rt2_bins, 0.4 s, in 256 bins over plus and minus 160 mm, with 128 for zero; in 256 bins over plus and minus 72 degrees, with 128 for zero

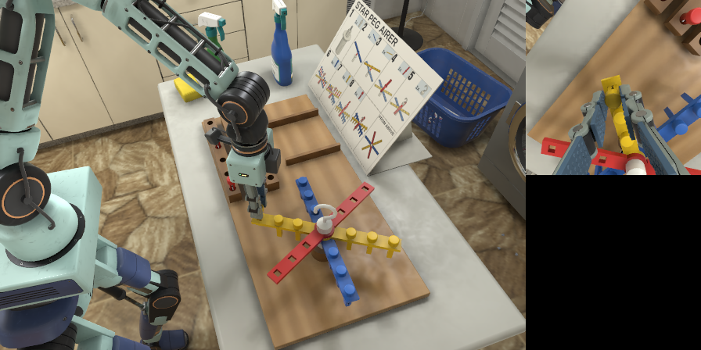R 448 0 154, 0 0 -100, 44 90 0, 19. Base. Camera 419 -509 843, 6 65 -76, 98 -18 -8

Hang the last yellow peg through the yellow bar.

0 128 128 109 128 128 128 255 128 128 128
